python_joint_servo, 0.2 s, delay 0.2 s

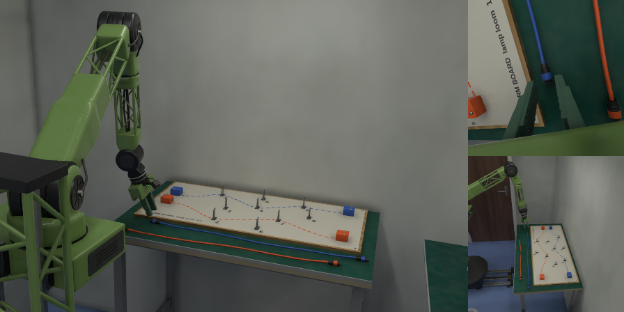R joints -16 59 114 -90 18 14, 795 132 48, 19 -27 -94, -98 -4 -19, 28. Torso joints 833. Base. Camera -855 -772 859, 90 32 -29, 35 -94 4
arm.servo_j([-0.280, 1.032, 1.993, -1.570, 0.320, 0.243])
arm.gripper.move(0.028)
torso.move(0.833)
base.move(0.000, 0.000, 0.000)

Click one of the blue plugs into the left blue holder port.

arm.servo_j([-0.261, 1.084, 1.968, -1.682, 0.314, 0.341])
